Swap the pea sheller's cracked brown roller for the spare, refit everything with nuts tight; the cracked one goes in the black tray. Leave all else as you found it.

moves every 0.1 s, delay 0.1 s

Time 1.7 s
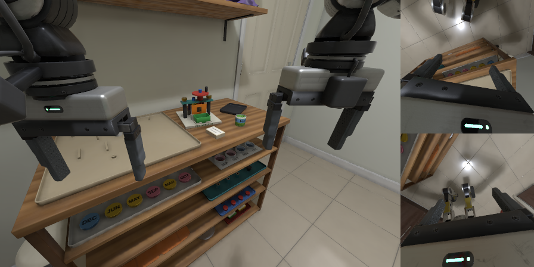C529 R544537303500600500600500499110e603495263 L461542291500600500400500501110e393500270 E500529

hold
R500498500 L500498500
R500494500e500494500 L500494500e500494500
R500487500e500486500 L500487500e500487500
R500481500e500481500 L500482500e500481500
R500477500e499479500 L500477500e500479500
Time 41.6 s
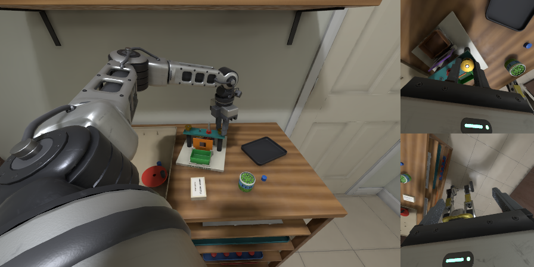C537 R591537240500600500560500420110e595494169 L520596376500600500559500419029e456528346 E553537

L500500500500446500500
L500500500500446500500
L500500500500446500500
L500500499500446500500
L500500499500446500500
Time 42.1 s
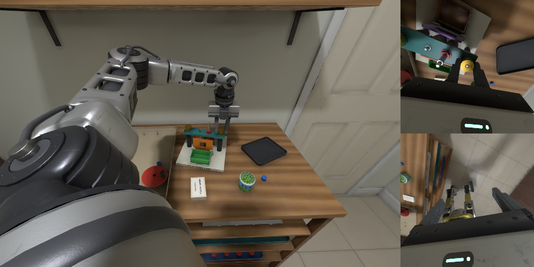C537 R591537240500600500560500420110e595494169 L520596376500600500600500507029e456527346 E553537

L500500500500446500500
L500500500500446500500e502496500
L500500500500446500500
L500500500500447500500
L500500500500455500500
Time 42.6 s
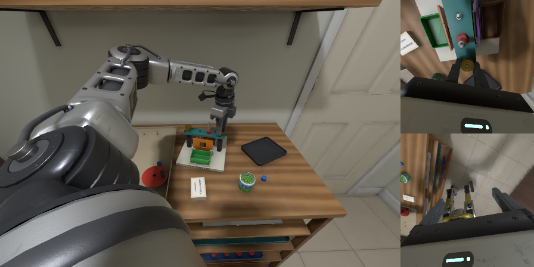C537 R591537240500600500560500420110e595494169 L520596376500600500547500588029e456526346 E553537

L500500500500465500500
L500500500500480500500
hold
hold
L501500500500513500510
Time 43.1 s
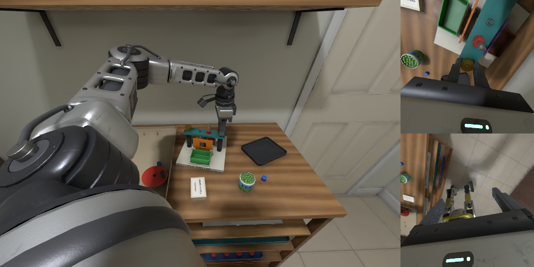C537 R591537239500600500560500420110e595494169 L520596376500600500496500600029e456526346 E553537

L501500500500528500507
L500500500500540500500e501498500
L500500500500548500500
L500499499500552500500
L500500500500553500500
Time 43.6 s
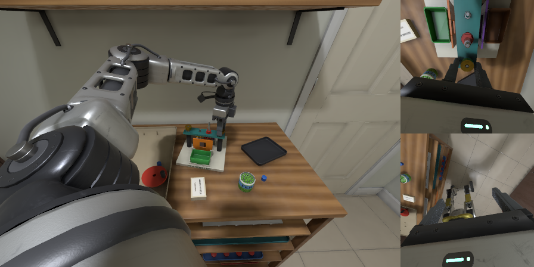C537 R591537239500600500560500420110e595494169 L520596376500600500540500592036e456526346 E553537

L500500500500553500500
L500500500500553500500
L500500500500553500500e501498500
L500500500500553500500
L500500500500553500500
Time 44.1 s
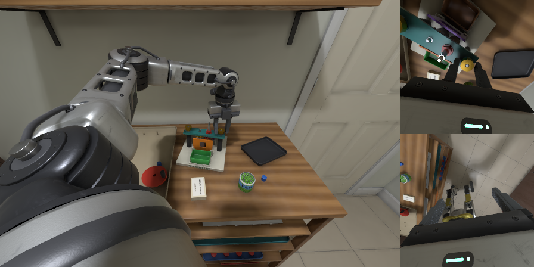C537 R591537240500600500560500420110e595494169 L520596376500600500600500506036e456527346 E553537

L500500500500553500500
L500500501500553500500
L500500500500553500500
L500500500500553500500e501498500
L500500500500553500500
